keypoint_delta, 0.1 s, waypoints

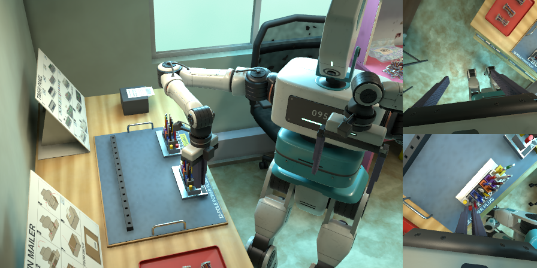R 12 963 1075, 0 100 0, 64 0 77, 10. L 371 721 830, 0 100 0, -86 0 51, 128. Base. Camera 1035, 1 58 81, 100 -2 0

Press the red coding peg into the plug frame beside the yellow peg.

R500505500506500507493500492 B500500500
